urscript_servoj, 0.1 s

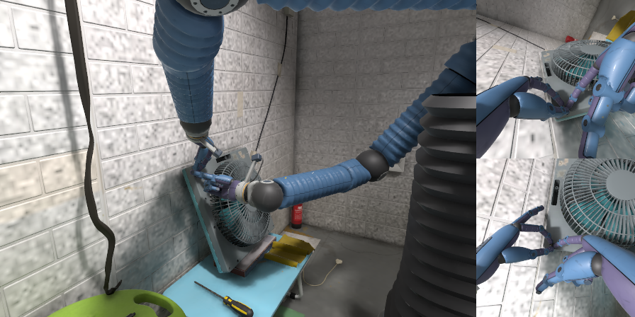R joints 44 2 -70 82 -53 -73 -150, 792 215 660, 86 43 29, 52 -72 -47, 51, tips 16 7 146, 30 117 142, 5 30 67, -9 29 61. L joints 100 45 -116 96 87 -15 -39, 841 169 662, 50 -1 -87, -12 99 -9, 58, tips 23 -44 146, 23 -64 143, 4 -170 120, -17 -160 115. Torso joints 230. Camera 249 860 915, 51 -83 -24, -86 -52 -1
servoj([0.7683, 0.0398, -1.2145, 1.4284, -0.9164, -1.2666, -2.6266]) # right
rq_move(142) # right
set_thumb([0.016, 0.007, 0.146]) # right
set_index([0.030, 0.117, 0.142]) # right
set_middle([0.005, 0.030, 0.067]) # right
set_ring([-0.009, 0.029, 0.061]) # right
servoj([1.7500, 0.7771, -2.0295, 1.6819, 1.5272, -0.2534, -0.6892]) # left
rq_move(127) # left
set_thumb([0.023, -0.044, 0.146]) # left
set_index([0.023, -0.064, 0.143]) # left
set_middle([0.004, -0.170, 0.120]) # left
set_ring([-0.017, -0.160, 0.115]) # left
set_torso([0.230])

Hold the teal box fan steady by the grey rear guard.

servoj([0.7687, 0.0438, -1.2146, 1.4348, -0.9146, -1.2632, -2.6276]) # right
rq_move(131) # right
set_thumb([0.015, 0.003, 0.143]) # right
set_index([0.030, 0.118, 0.142]) # right
set_middle([0.005, 0.031, 0.067]) # right
set_ring([-0.009, 0.028, 0.062]) # right
rq_move(129) # left
set_index([0.023, -0.063, 0.143]) # left
